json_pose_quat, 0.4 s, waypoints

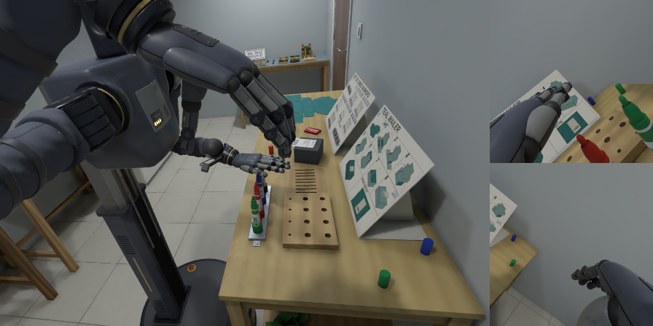R 409 -381 519, 0 0 -100, 100 0 0, 96, tips 15 -12 123, 21 106 124, 4 106 125, -13 107 122, -28 104 102. L 390 45 139, 53 -19 -83, -78 28 -56, 29, tips 56 -104 74, 27 -144 97, 5 -153 102, -17 -145 98, -40 -123 85. Base. Camera 475 -653 657, -17 84 -52, 98 12 -13
{"right": {"position": [0.409, -0.381, 0.519], "rotation": [0.000, -0.707, -0.707, 0.000], "gripper": 0.096, "thumb": [0.015, -0.012, 0.123], "index": [0.021, 0.106, 0.124], "middle": [0.004, 0.106, 0.125], "ring": [-0.013, 0.107, 0.122], "little": [-0.028, 0.104, 0.102]}, "left": {"position": [0.390, 0.045, 0.139], "rotation": [0.168, -0.549, 0.783, -0.240], "gripper": 0.029, "thumb": [0.056, -0.104, 0.074], "index": [0.027, -0.144, 0.097], "middle": [0.005, -0.153, 0.102], "ring": [-0.017, -0.145, 0.098], "little": [-0.040, -0.123, 0.085]}, "base": [0.000, 0.000, 0.000]}

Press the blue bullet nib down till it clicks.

{"right": {"position": [0.410, -0.379, 0.519]}, "left": {"position": [0.391, 0.079, 0.102], "thumb": [0.055, -0.104, 0.074], "index": [0.027, -0.143, 0.098], "little": [-0.040, -0.122, 0.086]}}
